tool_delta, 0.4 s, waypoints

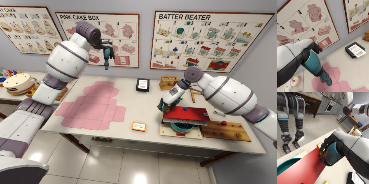R 180 557 374, 1 100 0, -94 1 -34, 21, tips 21 37 153, 34 78 154, 9 77 154. L -199 401 664, 0 100 0, -12 0 -99, 119, tips 21 13 152, 30 -130 154, 6 -130 154. Base. Camera 748, 0 73 68, 100 0 0

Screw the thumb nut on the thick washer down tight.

R501501499499499589485t502516496i499495499m500494498 L500501499500500500500 B500500500
